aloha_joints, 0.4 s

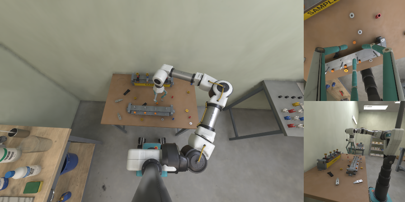R joints 105 31 -106 97 -79 81 28, 495 -48 144, 0 0 -100, -82 -58 0, 57, tips 0 -33 199, 31 18 199, -31 18 199. Torso joints 376. Base. Camera 59 -5 1028, 41 1 -91, 2 -100 0
[1.841, 0.542, -1.845, 1.695, -1.384, 1.406, 0.491, 0.32, 0.000, -0.033, 0.199, 0.031, 0.018, 0.199, -0.031, 0.018, 0.199, 0.376, 0.000, 0.000, 0.000]

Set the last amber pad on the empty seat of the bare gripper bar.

[1.786, 0.527, -1.914, 1.687, -1.433, 1.312, 0.796, 0.23, 0.000, -0.025, 0.199, 0.023, 0.014, 0.199, -0.023, 0.014, 0.199, 0.375, 0.000, 0.000, 0.000]
